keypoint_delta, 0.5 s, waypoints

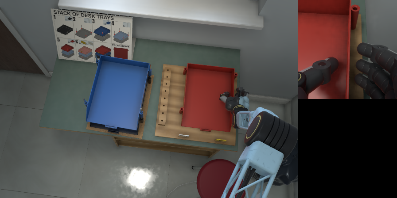R 443 1469 544, 9 72 69, 99 -1 -13, 28, tips 0 -27 176, 30 24 178, 0 25 178, -30 24 178. Camera 1522, 0 94 34, 100 0 0

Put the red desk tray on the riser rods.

R500500499511499499491499501t500505500i500495500m500495500r500494500
